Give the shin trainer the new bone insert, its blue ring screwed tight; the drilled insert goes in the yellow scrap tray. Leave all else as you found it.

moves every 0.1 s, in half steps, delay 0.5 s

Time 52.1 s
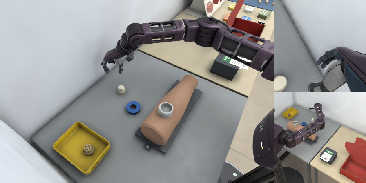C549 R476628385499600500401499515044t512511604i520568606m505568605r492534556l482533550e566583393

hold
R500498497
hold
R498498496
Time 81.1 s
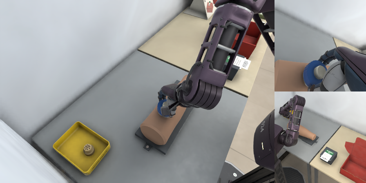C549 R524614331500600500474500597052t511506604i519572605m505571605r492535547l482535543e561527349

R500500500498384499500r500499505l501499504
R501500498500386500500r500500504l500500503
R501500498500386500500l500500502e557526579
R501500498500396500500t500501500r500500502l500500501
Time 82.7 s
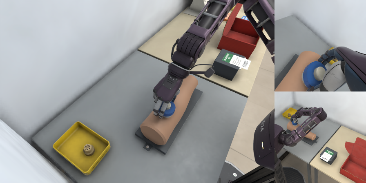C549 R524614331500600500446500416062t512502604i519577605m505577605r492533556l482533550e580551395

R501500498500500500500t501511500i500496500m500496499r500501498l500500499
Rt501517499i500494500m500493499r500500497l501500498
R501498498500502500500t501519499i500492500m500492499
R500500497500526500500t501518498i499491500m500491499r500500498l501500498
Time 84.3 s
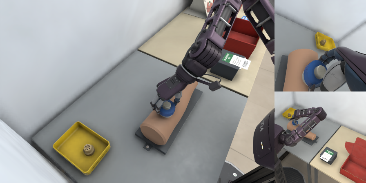C549 R524614331501600500402501480051t512508604i520572606m505572605r492533549l482533544e578542389

R498500499501620498500e471456367
R498498499501606498500t502512499i499494500m500494499
R500498497501562498500t500503500i500499500m500499500
R498500499500506500500t500499500i500502500m500502500
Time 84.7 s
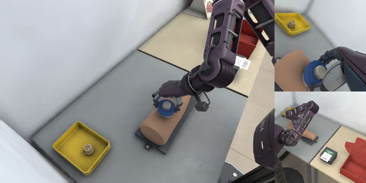C549 R524615331500600499419501559051t512508604i520572606m505572605r491534548l482534544e566532368

R498500499500448500500t501497500i500504500m500504500e518490522
R501500498500406500500t501497500i500505500m500505500
R504500498500388497500i500502500e536508593
R504500498500384497500
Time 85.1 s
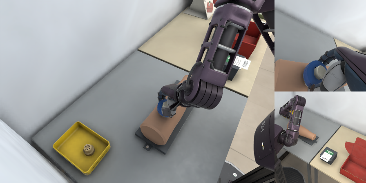C549 R524614331500600500474500596052t511507604i520572606m505572605r492535548l482535543e561527349

R501500498500384500500t500499500i501500500r500500503l500500502
R501500498500382500500i500501500m501500500r500499503l500499503
R501500498500384500500r500499506l500498505e559546603
R501500498498392499500
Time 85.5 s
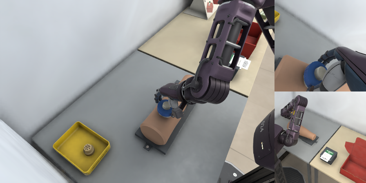C549 R524614330500600500427500569061t512503604i520576606m505577605r492535548l482535543e566527359

R498500499497414500500l500500502
R500498497499434502500r500500502l501500501
R500498497499444502500l501500501e510492497
R497498498499448502500t500504500i500498500m500497500l501500502e503528525
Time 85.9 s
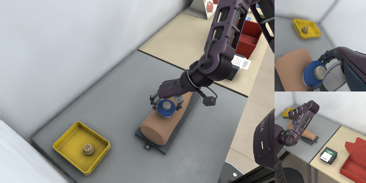C549 R524615331501600501400501493062t512502604i520576606m505577605r492534551l482534546e576533381

R496498499500442500500t500506500i500497500m500495500e496590566
R500500500500430500500i500497500m500495500l500500501e490630577
R500500500500424500500t500501500i500497500m500495500e481632556
R501500498500444500500i500497500m500495500
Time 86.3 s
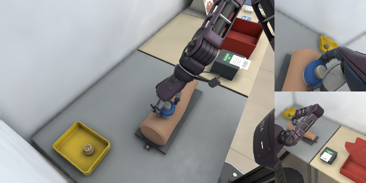C549 R524615330500600500417501444062t512502604i520577606m506577605r492534555l482533549e581534384

R502500497500474500500i500496500m500500499
R502500497t500504501i500501500m500499500
R503500500500502500500t500511500i500498500m500496499r500500499l500500499
R501500498500528500500t501517499i500495500m500492499r500500497l500500498
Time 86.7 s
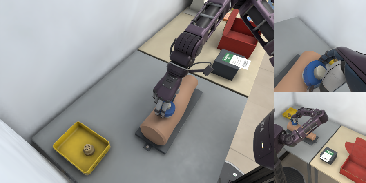C549 R524614331500600500451500413055t513506604i520574606m505572605r492534555l482533550e579555396

R500500497500558500500t501517498i500492499m500490498l501500498
R500500497500576500500i499491499l501500498
R502500497500580500500i499492500m500490499r500500498l501500498e509444476
R502500497501578498500t501517498r500500498l500500498e497484490
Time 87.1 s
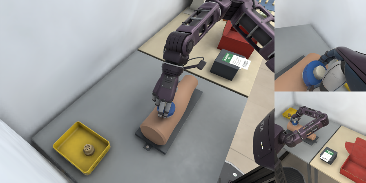C549 R524614331500600500461500408053t513506605i520573606m505572605r492534555l482533550e578559397

R501500498500582500500t503517498r500500498l500500498
R500500497500594500500
R500500497500608500500r500500498l500500498
R499500494500616500500e431458422
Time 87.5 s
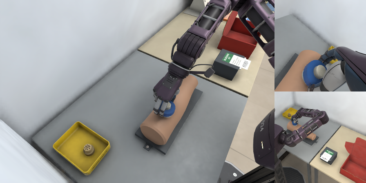C549 R524615331500600500423500436051t512507604i520572605m505571605r492534552l483533547e581548394

R499500494500618500500e435420379
R499500494503618500500r500501499l500501499e448406354
R500500497503612500500t503513499i499495500m500493499e462424358
R500500497503570500500t501504500i500498500m500498500r499500500l501500500
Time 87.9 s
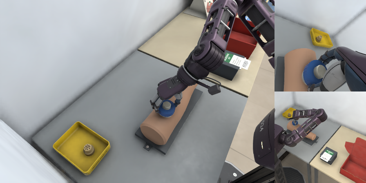C549 R524615331501600500400501496051t513508604i520572606m506571605r492533550l482533545e575546389

R500500497501520498500t501499500i500501500m500501500r500499501l500499501
R498500499498458499500t501497500i500503500m500503500e519500528
R498500499498412499500t501496500i500505500m500505500
R503498500500390500500i500503500
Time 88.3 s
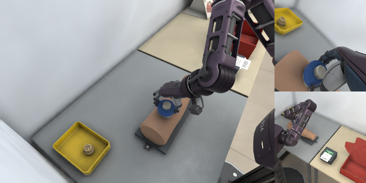C549 R524615331500600500429500570051t511507604i520572606m505571605r492534548l482534544e564531364

R503500500500384500500i500501500e559526596
R501500498500384500500t500499500r500500502l500500501
R501500498500388500500r500500503e555514556
R501500498500412500500l500501503
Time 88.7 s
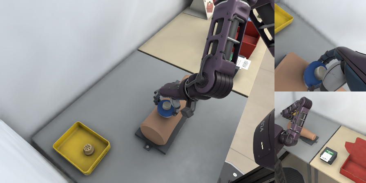C549 R523615330500600499423500563057t512504604i520574606m505573605r492533549l482533545e564529362

R500498497499434502500l500500503
R500498497500450500500i500501500r500500502e508480486
R498498499500454500500r500501503l501499502e504498501
R496498499499454502500l501500501e501548544
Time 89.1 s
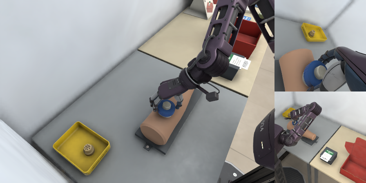C549 R524615331501600500402501478062t512502604i520576606m505577605r492533551l482533545e578534382

R497500498499442502500r500500501l500500501e497612584
R500502500500428500500r500500501l500500501e488644585
R502500501500426500500t500506500i500497500m500495500
R501498498500452500500
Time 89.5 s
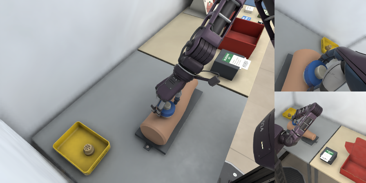C549 R524615330501600501419501441062t512502604i520577606m505577605r492533554l482533549e581531382

R501500496500480500500t500506500i500497500m500495500
Rt500501500i500497500m500495500
Ri500497500m500500499
Ri500496500
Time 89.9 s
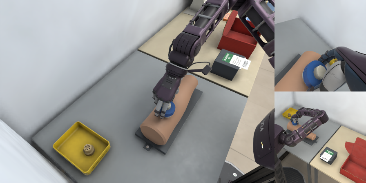C549 R524615331500600500448500414062t512502604i520577606m505577605r492534555l482533550e580550394

Rt500505500i500499500m500498500
Rt501512500i500497500m500494500r500500498l500501498
R501500498500518500500t501518499i500494500m500491499l501500498
R500500497502548501500i500493500m500491499r500500497l501500498
R500500497502568501500t501517498i499492499m500490498l501500498e519414469
R501500496500570500500r500500498l500500498
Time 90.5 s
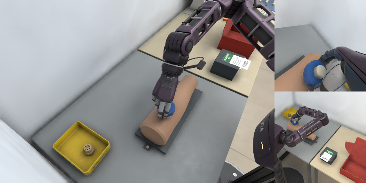C549 R524615331500600500461500408054t512506604i520573606m505573605r492534555l482533550e578557397

R502500497498568499500r499500498l500500498e505432461
R502500497498566499500t502518498i499493500m500491499r499500498l500500498e497488490
R501500498500568500500e487526510
R498500499500586500500t505517498m500490499r500500498l500500498
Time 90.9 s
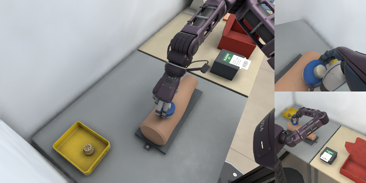C549 R524615331500600500442500418052t512508605i521572606m505572605r492534553l483533548e580553396

R498500496500604500500
R498498496500614500500e435472428
R499500494500620500500r500501499l500501499e436440388
R498500496503620500500e445430367
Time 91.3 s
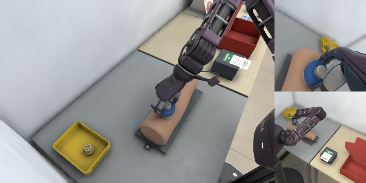C549 R524615331501600500409501459051t511508604i520572605m505572605r491534550l482533545e580542390

R500498497503614500500t502514499i499494500m500493499e457440364
R500498497502576501500t501506500i500498500m500497500
R500500497500526500500t500499500i500501500m500501500r500499501l500499500
R498500499501464498500t501497500i500503500m500503500e514500524
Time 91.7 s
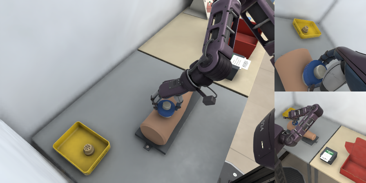C549 R524615331501600499403501524051t513507604i520572605m505571605r492534549l482533544e572541383

R498500499501416498500t501496500i500505500m500505500
R501500498500390500500t501496500i500504500r500500503l501500503e553514591
R503500500498384499500m501502500
R503498500500386500500t500499500m501501500l500500505
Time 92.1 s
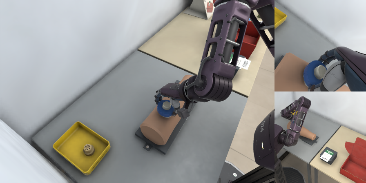C549 R524615331499600500437500577053t511506604i520572605m504572605r492534548l482534543e563529360

R501500498500390500500r500500502e553536578
R500500497500406500500l500500503
R500500497500430500500r500500502
R500498497500444500500r500500502e512486497
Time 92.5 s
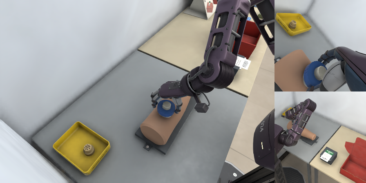C549 R524615331500600500402500520062t513501604i520577605m505576605r492533551l482533546e572532375

R498498499499448502500e507508511
R496498499499444502500t500506500i500495500m500495500r500500501e501562550
R498500499500434500500e493618576
R500500500498426499500t500506500i500495500m500495500e485636567
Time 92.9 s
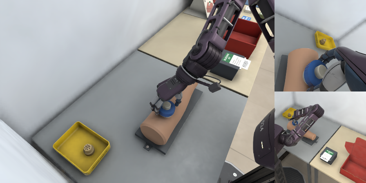C549 R524615331501600501411501455063t513501604i520577605m505577605r492533553l482533549e580535384

R500500500498436499500t499500500i500495500m500495500e482610539
R502500497500462500500t500501500i500499500m500499500
R502500497t500508500i500497500m500497499
Rt500516499i500494500m500495499r500500498l500500498
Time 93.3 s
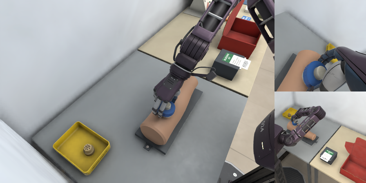C549 R524615330500600501436501423056t513504604i520573605m505573605r492533555l482533550e580546393

R501500498500516500500t501519499i499491500m500492499l501500498
R501500498500546500500m500492499r500500497
R500500497500570500500t502518498i499490499m500491498l501500498
R502500497500578500500t502517498r500500498
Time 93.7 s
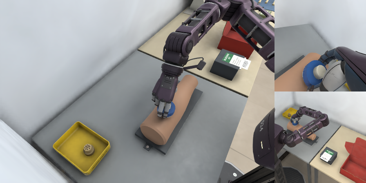C549 R523615331500600500461500408054t513506604i520572605m505572605r492533555l482533550e578560398

R502500497500576500500r500500498l500500498e502462481
R501500496500576500500e490492490
R500500497500586500500r500500498l500500498
R500500497500602500500
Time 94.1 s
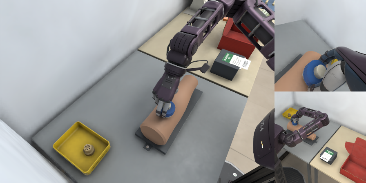C549 R524615331500600500437500422051t512508605i520572605m505571605r492533552l483533547e580553396

R501500496500614500500e436472439
R499500494502616501500t503518498m499491499r500501499l500501499e432438402
R499500494503616500500e442406364
R500498497503620500500e458402341
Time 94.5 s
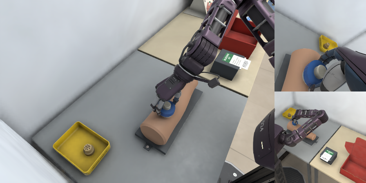C549 R524615331501600500405501468051t512508604i520572605m505571605r492533550l482533545e579548393

R500498497502594501500t502509500i500496500m500496500e476434373
R500498497502548501500t501500500i501500500m501500500r500499500l500499500
R498498499501488498500t500498500i500502500m501502500
R498500499501432498500t501496500i500504500m500504500e528502548
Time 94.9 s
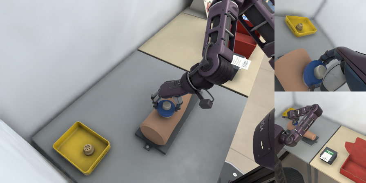C549 R524615331501600499411501546051t511507604i520571605m505571605r492534549l482534544e566537374

R501500498500398500500t501496500i500505500m500504500
R503500500500386500500e557520596
R503500500500384500500r500500501l500500501
R501500498500384500500r500500502l500500503e556540590
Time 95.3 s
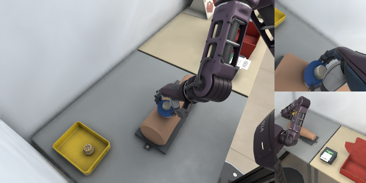C549 R524615331500600500433500574054t511505604i520572605m505572605r492533548l482533544e564529360

R501500498500398500500t501500500r500500504
R498500499500424500500l501500504
R500498497500444500500m500501500
R501498496498452499500i500499500r500500502l500500503e507486491
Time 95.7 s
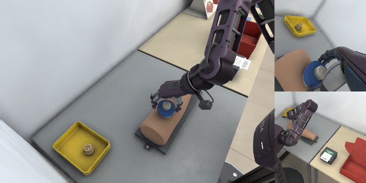C549 R524615331500600500400500507062t512502604i520577605m505576605r492533549l482533544e574532377

R497498498499454502500e504522521
R496500499499446502500e499586566
R500502500500432500500r499501501e492632583
R502500501500424500500t500503500i500496500m500498500r499501502e485640567
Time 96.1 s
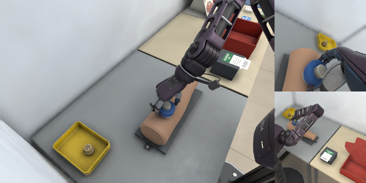C549 R524615331501600501413501450062t512502604i520577605m505576605r492533553l482533548e580533383

R501500498500442500500t500506500i500494500m500495500
R500500497500472500500i500494500
Rt500505500i500499500m500495500
Rt500500501m500495500
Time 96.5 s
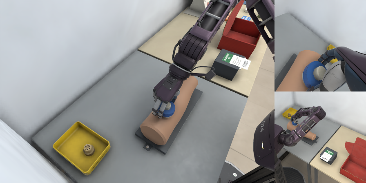C549 R524615330500600500439500421062t512502604i520576605m505577605r492533554l482533550e580547393

Rm500498500
Rt500506500i500495500r500500499
Rt501514499i499492500m500495499r500500498l500500498
R502500497500508500500t501522497i499489500m500490498r500500497l501500498
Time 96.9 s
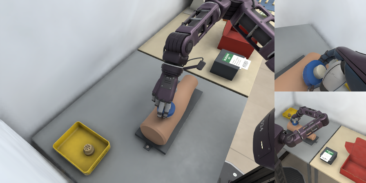C549 R523615331500600500462500408054t513505604i520572605m505572605r491534556l482533550e578559397

R501500498500540500500t502532493i499483498m500484496
R501500498502570501500t503536491i499481498m500482496r500500498l501500498
R502498497502578501500t504537490i498479497m499481495r500500498
R502498497500576500500r500500498l500500498e505456478
R501498496498570499500t505536490r500500498l500500498e495500496
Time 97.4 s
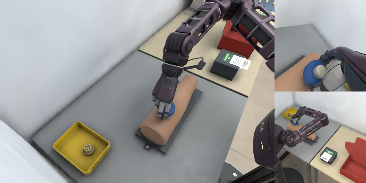C549 R523615331500600500460500408051t512507605i520572605m505571605r491534554l482533549e578559397

R500498497497562500500t506536490r500500498
R500498497500556500500
R500498497502550501500t506536490r500501498l500501498
R498498496500550500500
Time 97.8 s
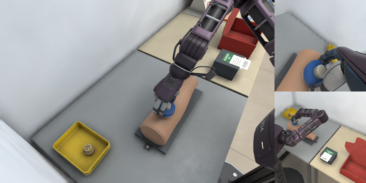C549 R524615331500600501420500440050t510509605i520571605m505571605r492533552l482533547e581546393

R500498497500550500500
R500498497501550498500
R501498496501548498500t505537490r500501499l500501499e468482467
R501498496500548500500e470474458
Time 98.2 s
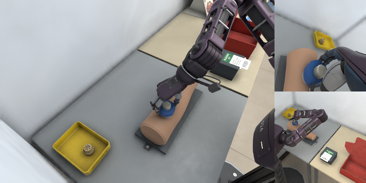C549 R524615331500600500403500476050t512508605i520571605m504570605r492534549l482533545e578548392

R501498496500550500500e472458445
R499498494501550498500e477446433
R498498496501550498500e480442425
R500498497501550498500r500501499e485444422
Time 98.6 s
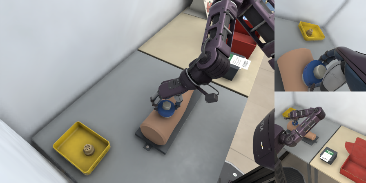C549 R524615331500600500401500511050t512508605i520571605m504570605r492534548l482534543e572545387

R500498497500550500500e486458430
R500498497500550500500
R500498497501550498500t509537490
R500498497501550498500e486482443
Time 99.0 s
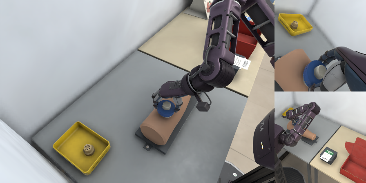C549 R524615331500600500410500544050t510508604i520570605m504570605r492535547l482535543e567536374

R501498498501550498500t513537490e493476438
R501498498500546500500e495480445
R501498498500536500500t517537490i496482497
R501500498500492500500e501504508
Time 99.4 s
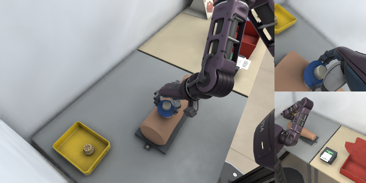C549 R524615331500600500430500572049t507508604i521570605m505570605r492536547l482535543e563531362

Rt520538490i495482497
Rt520538489m499481495
hold
hold
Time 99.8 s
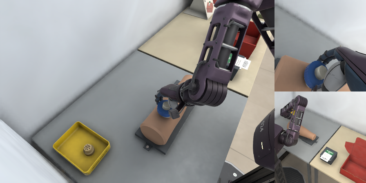C549 R523615330500600500452500588048t504509604i522569605m506571605r492536547l482535543e562527353

Rt513528495i497486498m499487497
R498500499500502500500t504508500i499496500m500496500
R498500499500500500500t500499500i500501500m500501500
Rt500497500i500503500m500503500
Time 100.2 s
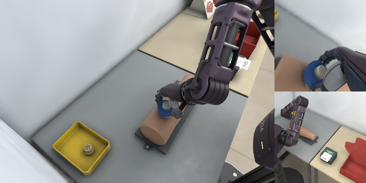C549 R524615331500600500445500584049t508508604i521570605m506570605r492536547l482535543e562528355

R501500498500498500500t502495500i500505500m500505500
R501496498t504483499i499517499m500517500r500500501l500499501
R501482498t505487499i499512500m500512500r500498505l501498504
R500466497t504493500i499506500m500506500r500499504l500499503
R500442497t502501501r500499506l500500504e536470503
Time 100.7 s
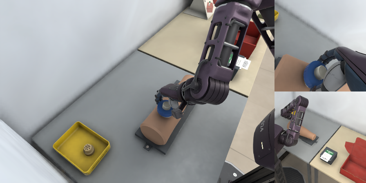C549 R524615331499600500445500583053t507506604i521571605m506572605r492536547l482535543e563528355

R501424498l500499503e555454492
R501410498r500499504l501499503e562452493
R501408498t500501500r500500502l500500501e556464504
R501420498t500501500l500500501e543476506
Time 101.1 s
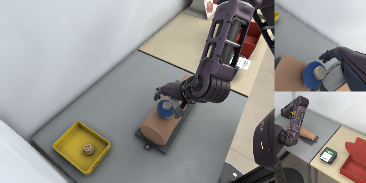C549 R524612331499600500444500583080t512491604i520585605m506585605r492534550l482533546e565526356

R498440499l500500501e535480497
R498466499e521486493
R500488497501500498500e508494496
hold
